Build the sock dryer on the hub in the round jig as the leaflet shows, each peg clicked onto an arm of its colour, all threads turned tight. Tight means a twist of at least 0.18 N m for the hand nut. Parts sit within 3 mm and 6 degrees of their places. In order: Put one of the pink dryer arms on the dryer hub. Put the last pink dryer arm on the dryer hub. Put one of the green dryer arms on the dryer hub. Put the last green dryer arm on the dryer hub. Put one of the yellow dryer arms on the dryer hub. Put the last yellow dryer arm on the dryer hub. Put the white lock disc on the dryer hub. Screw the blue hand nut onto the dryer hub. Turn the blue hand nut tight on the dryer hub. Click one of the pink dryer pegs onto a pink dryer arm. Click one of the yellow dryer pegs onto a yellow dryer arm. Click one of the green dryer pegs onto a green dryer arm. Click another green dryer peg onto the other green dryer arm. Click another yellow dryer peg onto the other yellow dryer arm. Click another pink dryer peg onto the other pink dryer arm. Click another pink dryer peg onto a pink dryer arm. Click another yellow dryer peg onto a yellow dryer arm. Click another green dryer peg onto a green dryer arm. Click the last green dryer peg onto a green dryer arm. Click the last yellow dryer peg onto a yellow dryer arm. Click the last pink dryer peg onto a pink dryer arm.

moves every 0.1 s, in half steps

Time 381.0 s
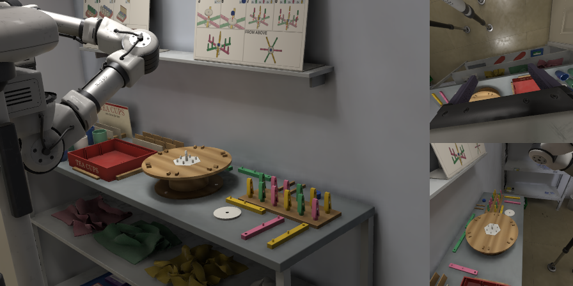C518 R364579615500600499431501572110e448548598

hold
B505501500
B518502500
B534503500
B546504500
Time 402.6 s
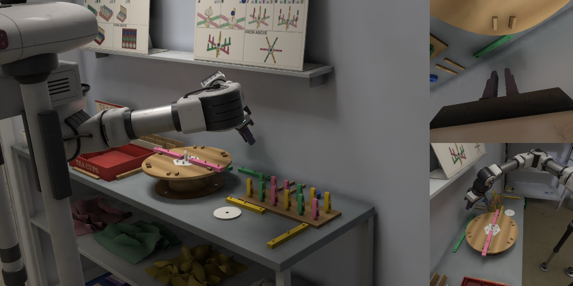C518 R516633653539585536448488585015e496574542

R514582510462462510500
R498562499455480535500
R490538497463490537500
R490528497476494527500
R497518497488498513500
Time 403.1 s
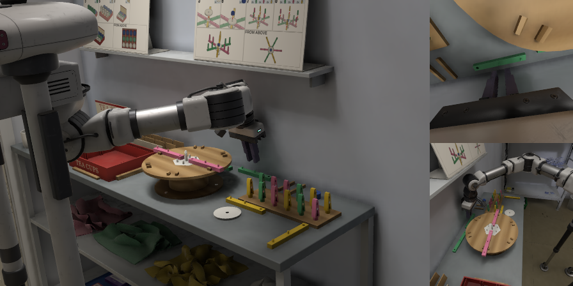C518 R517647654515598515432500574015e497577557

R499510498494500507500
R501504498498500501500
hold
hold
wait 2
R504508501
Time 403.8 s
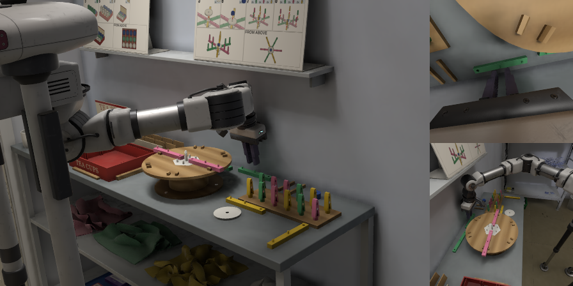C518 R517649653513598512432500573015e497578558

R508516502500502500500
R507524504
R503528503
R502524501
R501518498
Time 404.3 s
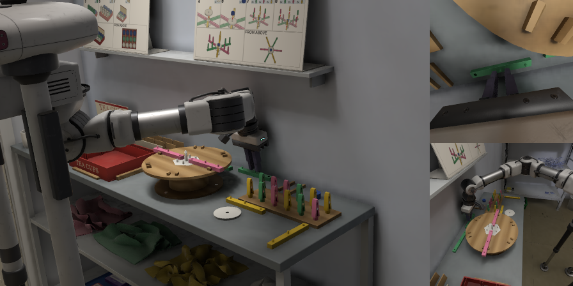C518 R518655654513598512433500574015e497581559

hold
R500504500
hold
R500500500500500500484
hold
hold
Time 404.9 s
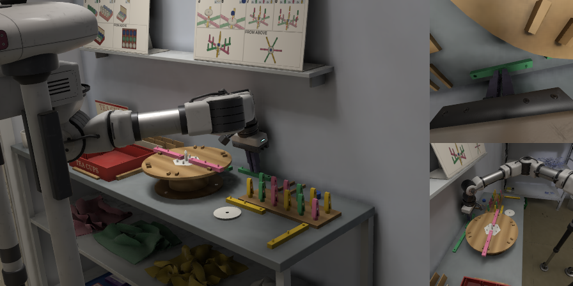C518 R518655654513598512433500574004e497581559

hold
hold
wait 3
R500486500
R500468500503500497500
R499444504518498480500e499474458
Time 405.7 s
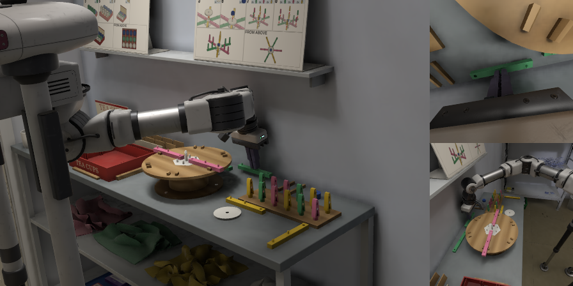C518 R518651654515598513433500574003e497580559

R492428506532494461500e497468435
R476414504535488458500e493458428
R458410501526484466500
R437408497512476478500
R419410492497470489500
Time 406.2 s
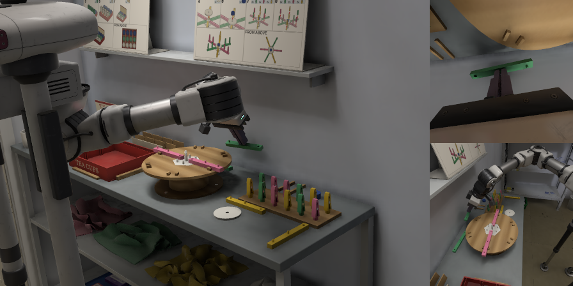C518 R510632654537585537425504566003e495569544

R404420486488464492500
R393434483486460492500
R383454480483454493500
R380470477480452498500
R377488472474450505500e495482511
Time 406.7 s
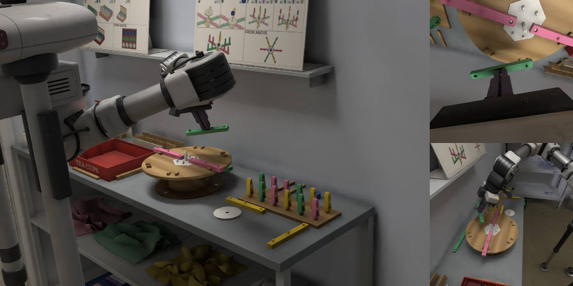C518 R480616649527589538406516530003e491555541

R374502469469448514500e501498525
R372516468466446519500
R376528468467448522500
R390544469474456520500
R412554473483466516500
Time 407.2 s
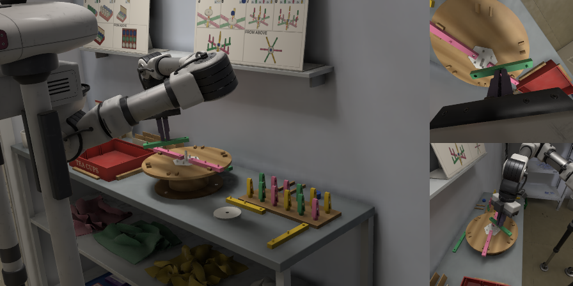C518 R450622641501598520401504486003e493557549

R445550483491478510500
R473538492495490505500
R492522498
R498510499
hold
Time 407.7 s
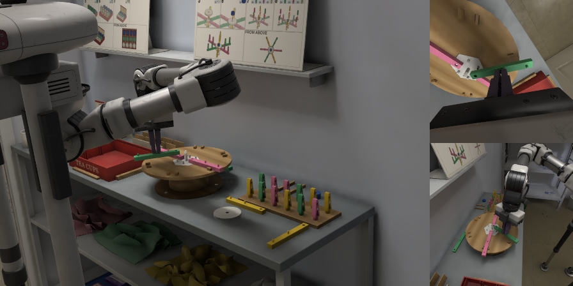C518 R445629639497598517402500479003e494562553

R500502500
hold
hold
hold
R500506500
R502512501498498499500
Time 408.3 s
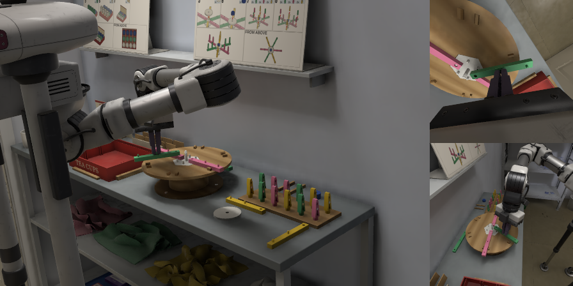C518 R445630639497599517402500479003e494562553

R502516501
R500514500498500501500
R500512500
R500512500500500500500
R500512500
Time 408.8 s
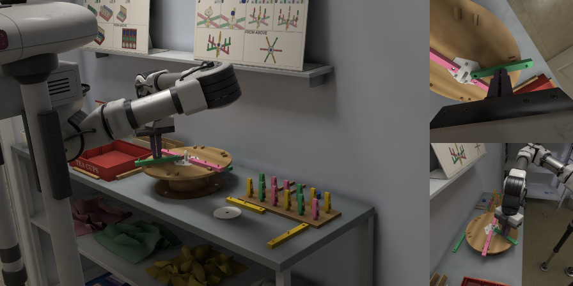C518 R445634639496599516402500478003e495563554

R500512500
R500510500
R500508500
R500504500
hold
hold
R500504500500500500513
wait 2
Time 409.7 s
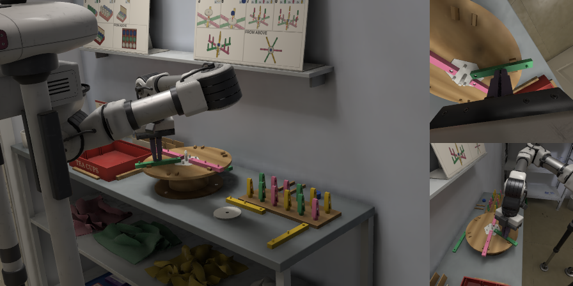C518 R445635639496599516402500478003e495564554

hold
hold
hold
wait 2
R501486502500502500500
R506472510500508500500
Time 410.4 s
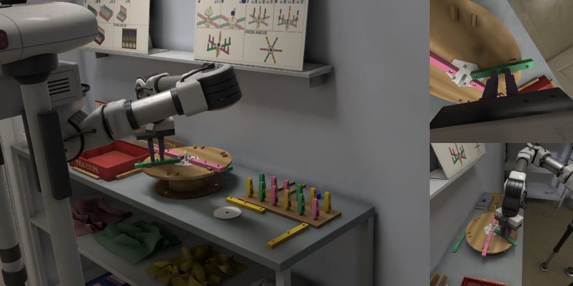C518 R445635639496599516402500478016e495564554

R524468532501524498500
R545478556503540497500
R568488575510560493500
R579494582518576488500
R583496583525586484500
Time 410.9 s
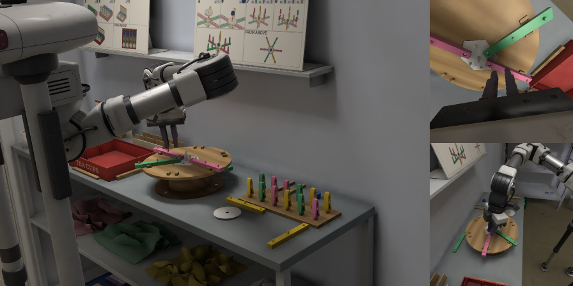C518 R458630653509597521402505519016e493559562

R581498581531588484500
R582502577537586487500
R585508574540584490500
R588518572540582497500
R585532569539578501500
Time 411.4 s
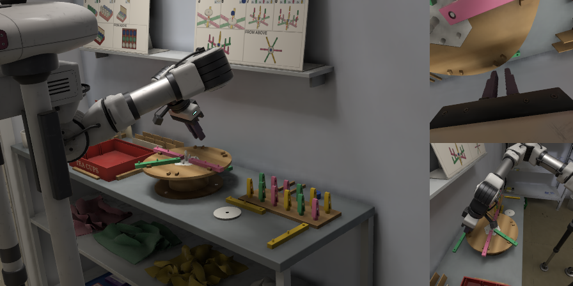C518 R477631671536588530437499577016e491559574

R573550558529566506500
R557564543517550515500
R530562521489532530500e499558541
R508550502467516545500e493552546
R493534496463506542500
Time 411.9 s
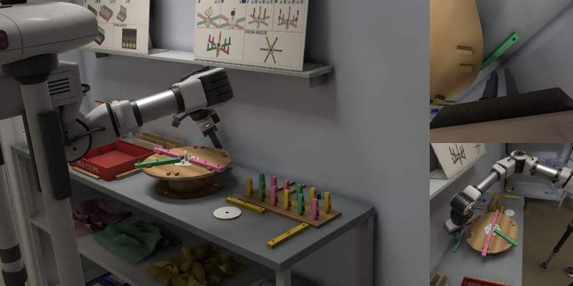C518 R491645682532593516481490598016e491572586

R491526493473502530500
R493516496485500517500
R499508498493500509500
R501504498
hold
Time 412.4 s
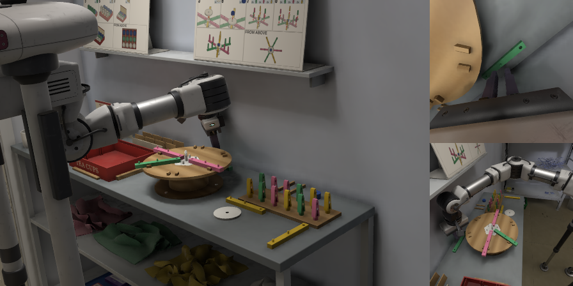C518 R490648681517599503482500598016e489577591

hold
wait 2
R499508502
R499516502
R501526502
R502528501
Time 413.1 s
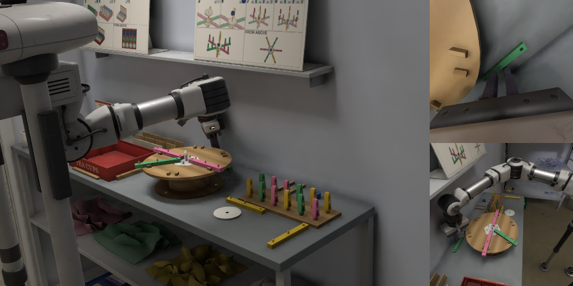C518 R490651681517598503483500598016e489578591

R500524500
R500518500
R500510500
R500504500
hold
R500500500500500500484
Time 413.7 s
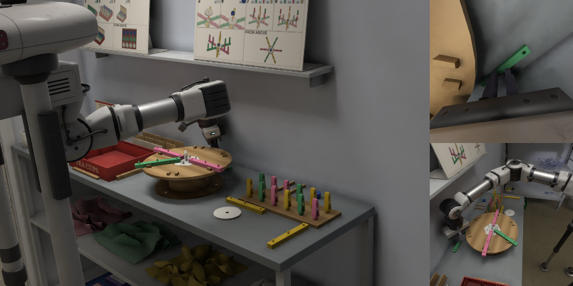C518 R490655681517598503482500598016e489580591

hold
hold
hold
hold
hold
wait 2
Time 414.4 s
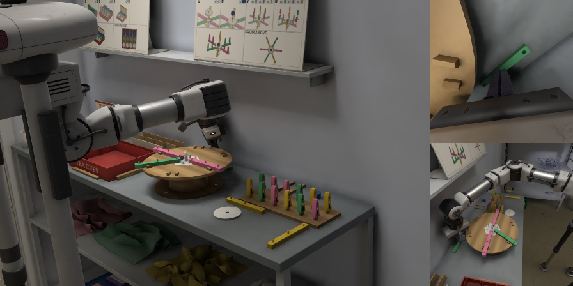C518 R490655681517598503483500598003e489580591

R500484500501498498500
R500466500504496495500
R505442504516484480500
R509430505527472464500
R506416500527458456500
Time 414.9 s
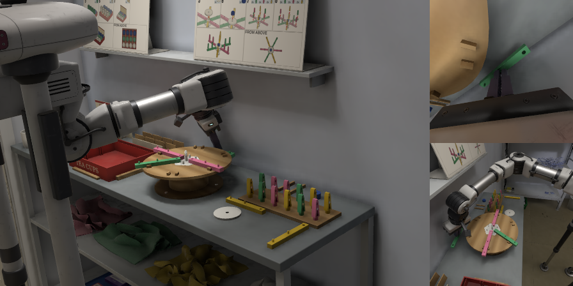C518 R491643682532593519468492594003e491573586

R499412489518446459500
R491416464497434472500
R486428440478428488500
R482452416465426505500
R482478401460428518500
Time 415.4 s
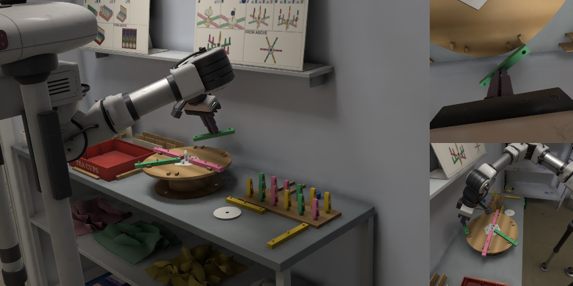C518 R488626668528591529420505559003e492557567

R490500393462436525500
R495514397468446526500
R503520422480468519500
R505520452490488512500
R504514478
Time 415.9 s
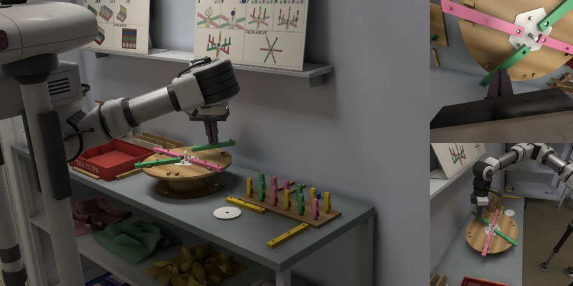C518 R488629649506598517405500531003e494560550

R500510492
hold
R500502500
hold
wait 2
R500506500498500501500
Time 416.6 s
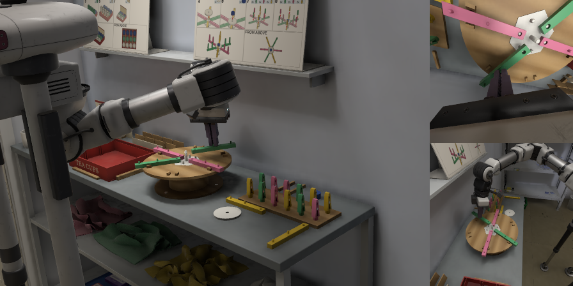C518 R488630648505598517405500531003e494561550

R499510502496500501500
R499512502
R501510502
R502510501
R500510500
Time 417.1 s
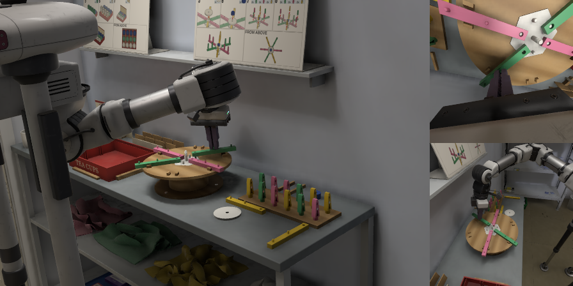C518 R488633649505599515405500531003e494562551

R500512500
R500512500
R500510500
R500508500
hold
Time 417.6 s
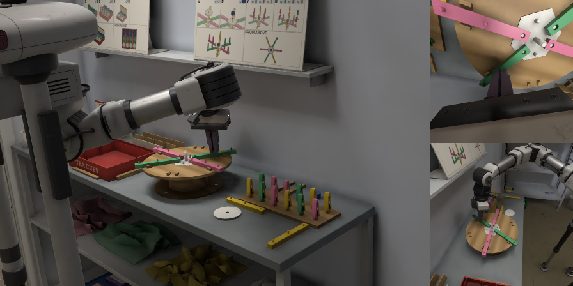C518 R488635649505599515405500531003e494563551

hold
hold
R500500500499500502513
hold
hold
hold
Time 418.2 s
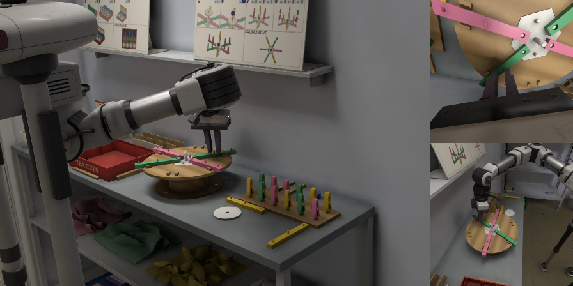C518 R488635649504599515405499531016e495564551

hold
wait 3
R501484498
R503470490501502498500
R514460464501506496500
R525464432503514497500
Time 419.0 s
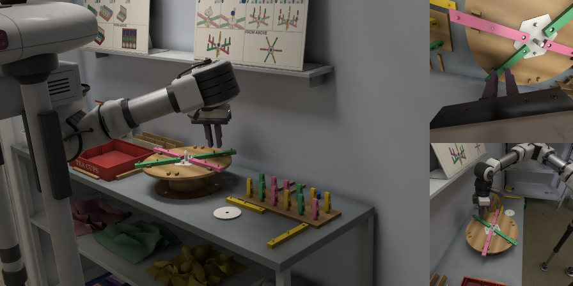C518 R490630644506599515406501534016e494561548

R538474401505524495500
R545486382508530492500
R549498377511534491500
R549510377513538491500
R548530380512538493500
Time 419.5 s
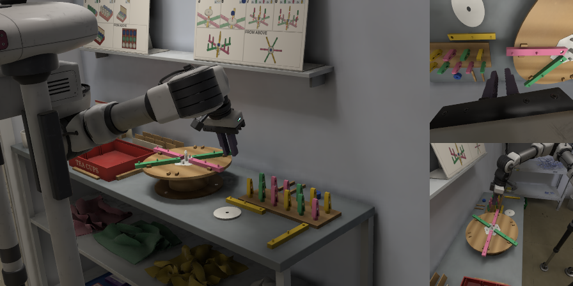C518 R501628614518596521420502559016e484558517

R546550388512534495500
R535572412510526494500
R523586438507518496500
R513576468
R506552487
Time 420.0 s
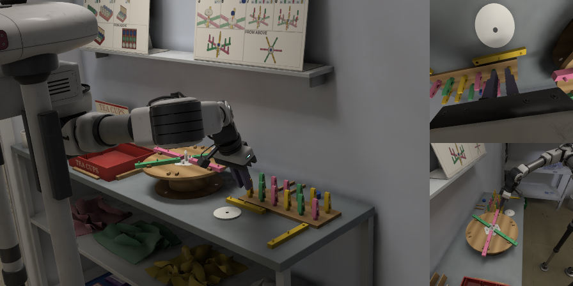C518 R507646598525594524431500572016e475567498

R501526496
R501512498
hold
hold
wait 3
R498508501500502500500
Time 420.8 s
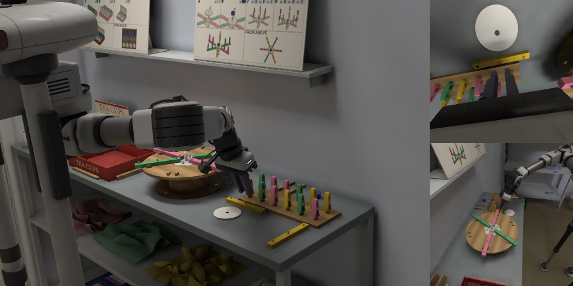C518 R508648597525594524431500572016e476569498

R496516501500504500500e505516504
R496524501
R498526499
R498524499
R500516500
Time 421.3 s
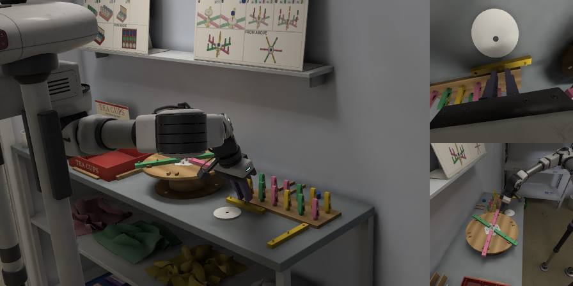C518 R507654597525594523432500573016e477573499

R500510500
hold
hold
R500498500500500500484
hold
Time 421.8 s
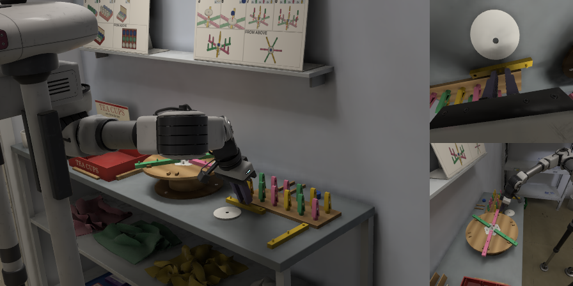C518 R507655597525594523432500573016e477574499

R500500500
hold
hold
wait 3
R500484500
R500462500500502500500
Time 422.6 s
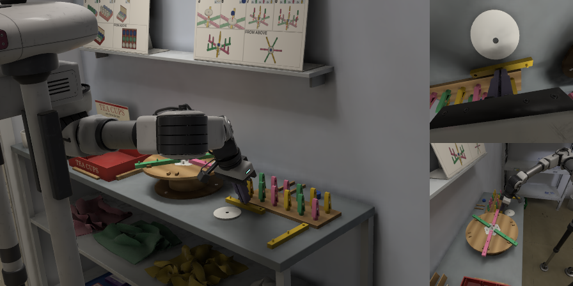C518 R507654597525594523432500573002e477573499

R499428502499508502500
R496400507499514502500
R489380518499524504500
R481376532499534504500e505436535
R473384553498542506500e527458559
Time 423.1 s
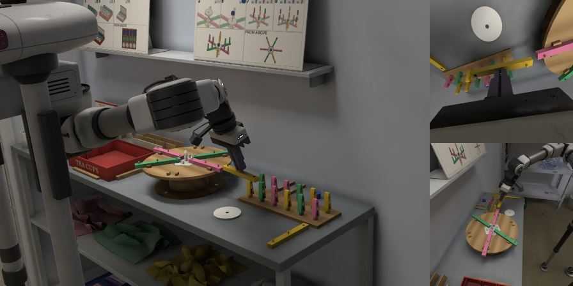C518 R505629601527595518445499584002e476558502

R463402573498546506500e549482586
R454426591497548503500e559486616
R448448604498550501500e563496640
R444466613498552499500e551486653
R441482616501552498500e532476662
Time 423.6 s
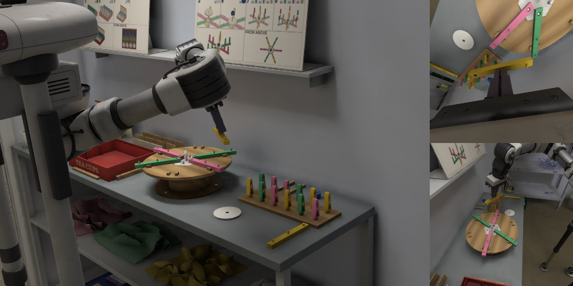C518 R494611623529596504485501599002e489554532

R440496618501548496500
R441508616501544496500
R441522614501540496500
R442536611501536496500
R451560594501526496500
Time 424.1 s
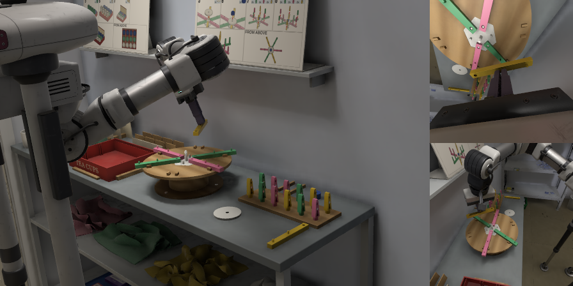C518 R479614653532594491523501597002e488550573

R463576573501516496500
R482570543502506499500
R493550519
R499528504
R500514500
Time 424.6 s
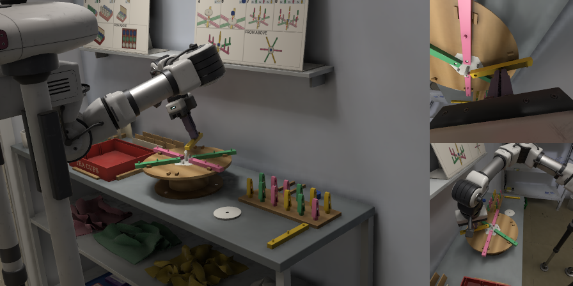C518 R474628663533594490530500595002e487558586

hold
hold
hold
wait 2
R501506498
R503512497500502500500
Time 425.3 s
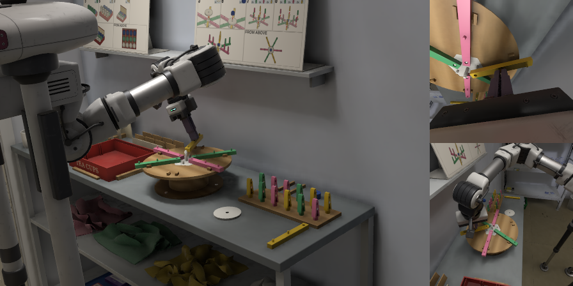C518 R474629663533594490530500595002e487558586

R503514497
R502514499
R500512500
R500512500
R500512500
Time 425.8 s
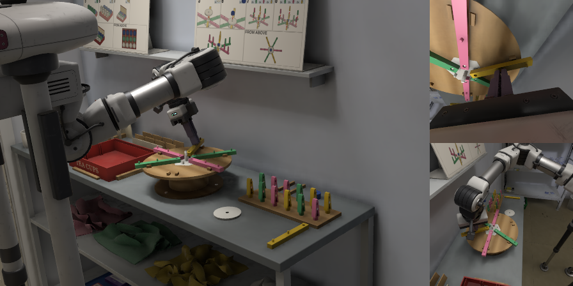C518 R474633663533594489531500595002e487560586

R500512500
R500510500
R500508500
hold
hold
R500502500502500501513
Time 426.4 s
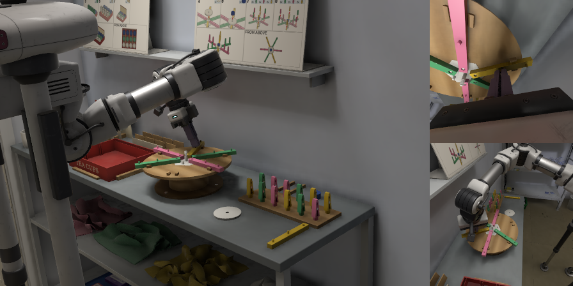C518 R474635663533594489531500595002e487561587

hold
hold
hold
hold
hold
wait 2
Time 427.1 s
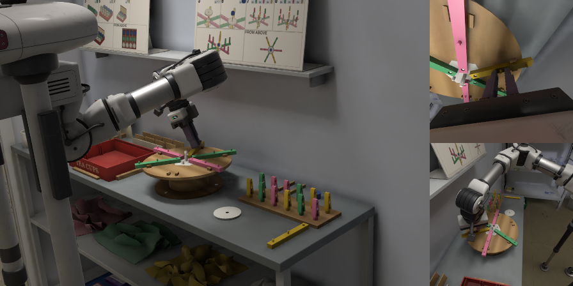C518 R474635663532594490531499595015e488561586

R501486498500500500514
R504472493500502500500
R517462467502508501500
R534464439506516502500
R547472412512530503500
